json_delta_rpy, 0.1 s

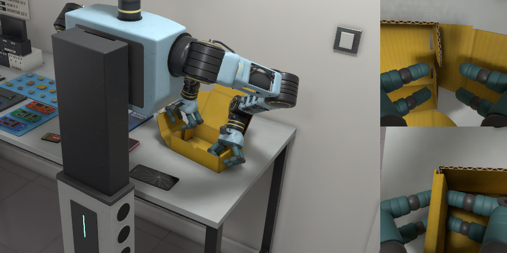R 293 -198 15, -64 -9 -76, -1 99 -11, 5, tips 19 -13 107, 19 8 106, -19 8 106, -19 -12 108. L 353 16 74, 2 20 -98, 6 98 20, 32, tips 19 25 110, 19 -23 109, -19 -23 109, -19 23 109. Base. Camera -972 -872 986, 73 47 -50, 56 -83 5

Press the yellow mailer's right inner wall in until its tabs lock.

{"right": {"position": {"x": -0.1, "y": 0.5, "z": -0.2}, "grip": 0.00}, "left": {"position": {"x": 0.2, "y": -0.3, "z": -0.2}, "rotation": {"roll": 0.1, "pitch": 0.2, "yaw": 0.0}, "grip": 0.31}}
